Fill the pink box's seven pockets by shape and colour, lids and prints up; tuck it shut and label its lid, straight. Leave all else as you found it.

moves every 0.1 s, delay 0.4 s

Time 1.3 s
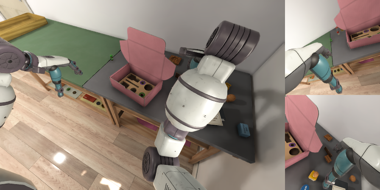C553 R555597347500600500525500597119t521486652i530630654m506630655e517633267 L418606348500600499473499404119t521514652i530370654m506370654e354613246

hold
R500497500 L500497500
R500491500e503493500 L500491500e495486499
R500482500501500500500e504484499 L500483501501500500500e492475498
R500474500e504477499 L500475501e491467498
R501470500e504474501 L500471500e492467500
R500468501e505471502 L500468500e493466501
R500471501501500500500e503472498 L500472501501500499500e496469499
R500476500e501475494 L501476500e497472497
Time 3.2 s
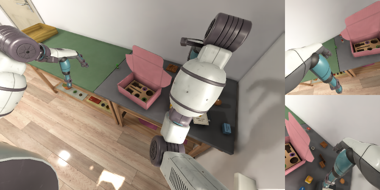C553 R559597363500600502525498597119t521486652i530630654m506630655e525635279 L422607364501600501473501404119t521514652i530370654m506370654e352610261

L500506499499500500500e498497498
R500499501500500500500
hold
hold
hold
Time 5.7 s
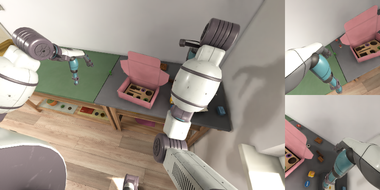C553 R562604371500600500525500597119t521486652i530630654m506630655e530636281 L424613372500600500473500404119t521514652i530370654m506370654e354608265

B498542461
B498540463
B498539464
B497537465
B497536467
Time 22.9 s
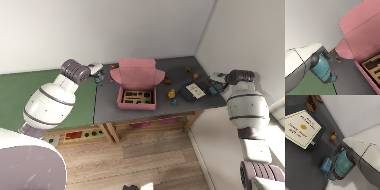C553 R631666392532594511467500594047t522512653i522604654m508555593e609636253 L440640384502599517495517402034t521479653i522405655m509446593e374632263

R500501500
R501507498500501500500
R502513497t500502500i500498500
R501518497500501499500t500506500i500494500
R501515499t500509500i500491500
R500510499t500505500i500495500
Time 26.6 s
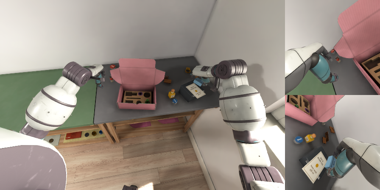C553 R590641384531590529431500573030t522523653i522591655m509555579e609638251 L440641384501598517495517402034t521479653i522405655m509446593e374633262

R443501489498488501500
R443505489498488502500
R444507490498489502500
R444509490499490502500
R444511489499490502500e475509505
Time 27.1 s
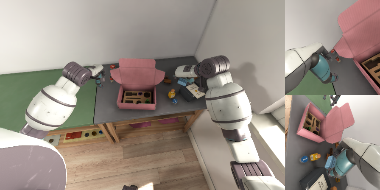C553 R561637379525590535416502555030t522523653i522591655m509555579e603639256 L440641384501598517495517402034t521479653i522405655m509446593e374633262

R445513489499490502500e474509504
R446515490498491502500e474509503
R446516491499491502500e478505504
R445517491499491502500e491499508
R446518490499491503500e497496510
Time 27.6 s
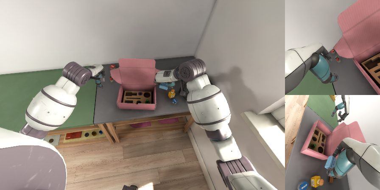C553 R532641374516592537408501539030t522523653i522591655m509555579e593642259 L440641384501598517495517402034t521479653i522405655m509446593e374633262

R448519490498491503500e502493513
R448521490498491503500e497495512
R448521491499491503500e499491516
R452524491499490503500e494495512
R462523493499490503500e491499507
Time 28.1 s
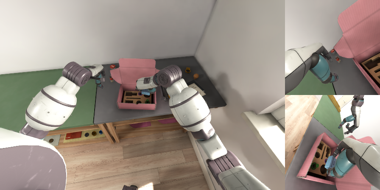C553 R504650370508593536403499524030t522523653i522591655m509555579e585643263 L440641384501598517495517402034t521479653i522405655m509446593e374633262

R473523495499492503500
R485520498500495502500
R494515499500497501500
hold
R501502500
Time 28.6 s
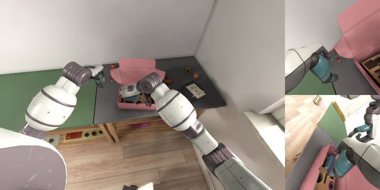C553 R481661366499594535400495509030t522523653i522591655m509555579e582641269 L440642384501598517495517402034t521479653i522405655m509446593e374633262

hold
hold
R501501501501500502500
R502502502502500504500
R502503501502500504500
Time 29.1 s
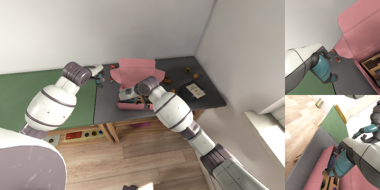C553 R478666365496594535400494505030t522523653i522591655m509555579e580642269 L440641384501598517495518402034t521479653i522405655m509446593e374633262

R501502501
R499502500
hold
R499502500
R500503500
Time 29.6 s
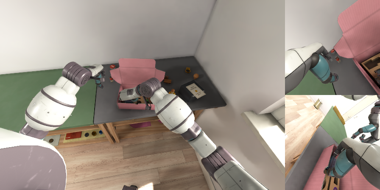C553 R479667366492593537401490505030t522523653i522591655m509555579e581643266 L440641384501598517495517402034t521479653i522405655m509446593e374633262

R500504500
R500505500
hold
hold
hold
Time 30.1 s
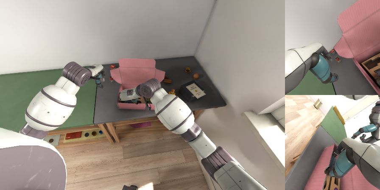C553 R479668366492593537401490505030t522523653i522591655m509555579e581643266 L440641384501598517495518402034t521479653i522405655m509446593e374633262

R501498501 L500500501
R501494501
R500494501
hold
hold
hold
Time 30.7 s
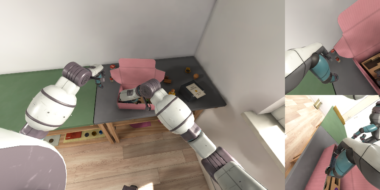C553 R479668366493593537401490505030t521523653i522591655m509555579e581643266 L440641384501598517495517402034t521479653i522405655m509446593e374633262

R500501500498500498500
R499501501497500497500
R499501501498500497500
R499501501
R500503500
R500503500
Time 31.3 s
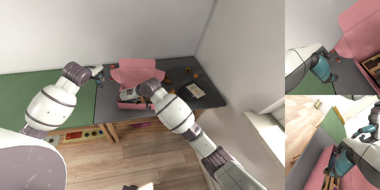C553 R479667366493593536401491505030t522523653i522591655m509555579e581642267 L440641384501598517495518402034t521479653i522405655m509446593e374633262

R500504499
R500504500
hold
hold
R501498500
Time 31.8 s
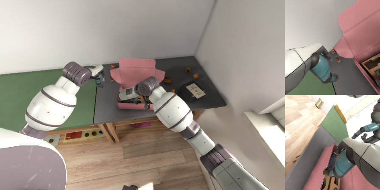C553 R478668366496594534400493505030t522523653i522591655m509555579e580642269 L440641384501598517495518402034t521479653i522405655m509446593e374633262

R501494500
hold
R500496500
hold
hold
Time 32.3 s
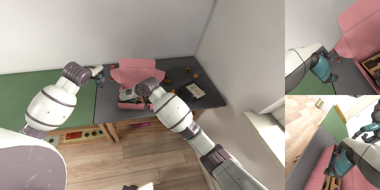C553 R478668366496594535400493505030t521523653i522591655m509555579e580642269 L440641384501598517495517402034t521479653i522405655m509446593e374633262

hold
R499501501498499500500
R499502502496498500500
hold
R500502501
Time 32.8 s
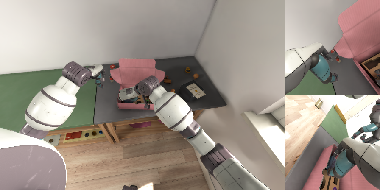C553 R479666366496594534400493505030t522523653i522591655m509555579e580641269 L440641384501598517495518402034t521479653i522405655m509446593e374633262

R500502500
R501503500
R500504500
R500504500
R500504500
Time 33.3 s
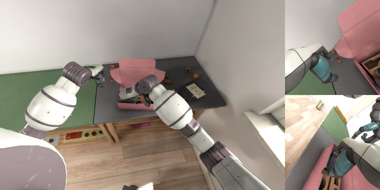C553 R478667366495595531400493504030t522523653i522591655m509555579e580641271 L440641384501598517495517402034t521479653i522405655m509446593e374633262

hold
hold
R500498500
R500494500
R500494501
hold
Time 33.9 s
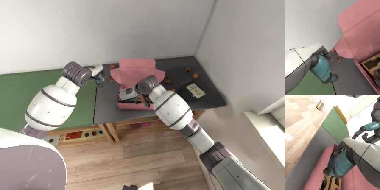C553 R478668367495595531400493504030t521523653i522591655m509555579e579641271 L440641384501598517495518402034t521479653i522405655m509446593e374633262

hold
hold
R501500499498499500500
R502500499497499500500
R502500500497499500500
R501502500
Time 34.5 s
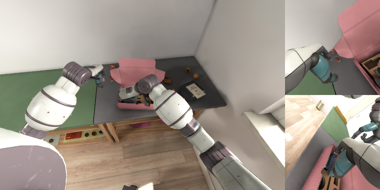C553 R478666366495595531400493504030t522523653i522591655m509555579e580640271 L440641384501598517495518402034t521479653i522405655m509446593e374633262

hold
R499502499
R499502500
R500503500
R500504500
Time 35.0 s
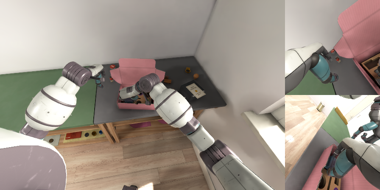C553 R479667366495596528400494503030t522523653i522591655m509555579e580640272 L440641384501598517495518402034t521479653i522405655m509446593e374633262

R500504500
hold
hold
hold
R500501500500500499500
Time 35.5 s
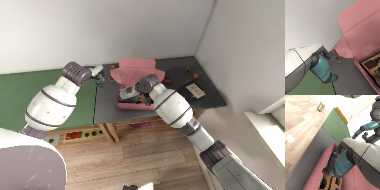C553 R479668366495596528400494503030t522523653i522591655m509555579e580640272 L440641384501598517495517402034t521479653i522405655m509446593e374633262

R500503500500500497500
R499504500500500497500
R499504500500500497500t500507499i501493499
Rt500502500i500497500
Rt500499500i500501500
hold
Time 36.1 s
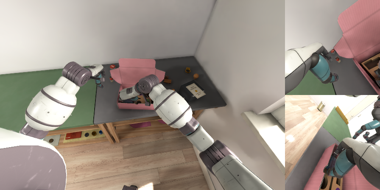C553 R479669366496596528400495503030t521523653i522591655m509555579e579640272 L440641384501598517495518402034t521479653i522405655m509446593e374633262

Rt501499500
Rt501498500i500501500
Rt501496500i500502500
Rt501494500i500504499
Rt501493501i500503500
Rt501493501
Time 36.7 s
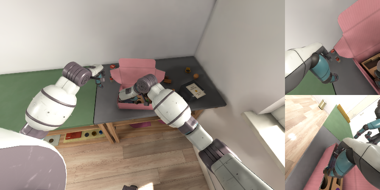C553 R479670366499596528400498503032t521522653i522593655m509555579e579639273 L440641384501598517495517402034t521479653i522405655m509446593e374633262

Rt501493500i499503500
Rt502494500
hold
hold
R501502500i500502500
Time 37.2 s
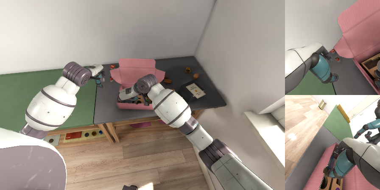C553 R479670366499596528400498503036t521519653i522596655m509555579e579639273 L440641384501598517495518402034t521479653i522405655m509446593e374633262

R502502500t503497500
hold
hold
Rt502498501i500499500
Rt502499501
hold
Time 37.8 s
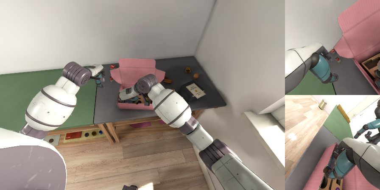C553 R479670366499596528400498503040t521516653i521598655m509555579e579639273 L440641384501598517495518402034t521479653i522405655m509446593e374633262

R501503499
R502498500t502499500 L500498502500499500500t500503500i499497500
R502489500501500501500 L500495506500498498500t500506500i499494500
R507480502502499501500t501500500 L500493516499496496500t500506500i500494500
R516475504504498501500t499502500m500499503 L499496529499494494500i500496500
R529475509506498502500t498503500m500500507 L497499542499492492500
R541477513507497502500m500498509e529493494 L494503552499490491500
R550479516508496502500m500499509 L492504558499490492500
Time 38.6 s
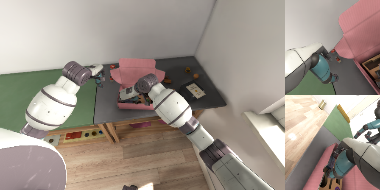C553 R480668366499596528400498503040t523515654i521597655m509555579e580639273 L440640385502598518496518402038t521482653i521402655m509446593e375633263

R554481516509496502500m500500507 L491506560499490493500
R555484516509496502500 L491509559498490494500
R556486514509496502500 L492513558498489495500
R557488513509496502500 L494517557498489496500
R559491510510496502500 L498521556498490496500
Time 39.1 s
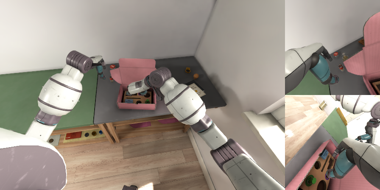C553 R495656371495592538400496498037t521518654i521597655m509553588e592635272 L438640406513598516512514402043t521486653i521398655m509446593e385636278

R560494508511496502500e532494474 L501525555498490496500
R560496505512495503500m500500501 L503528553498490497500
R558501501513494503500 L504531547498490498500
R554506499514494503500 L504531539498491498500
R544513497514495504500 L503529527499493498500
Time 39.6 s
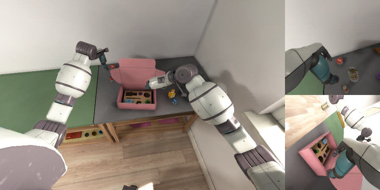C553 R523648378489584553401493490037t521518654i521597655m509554592e611630264 L436647435520597513529507405043t521486653i521398655m509446593e401633298

R531518496513495504500 L501526514500496499500
R518524495512495504500 L500519505
R509531496511495503500 L499509501501499501500
R503533497509497502500 L499502500
R501529500506498501500
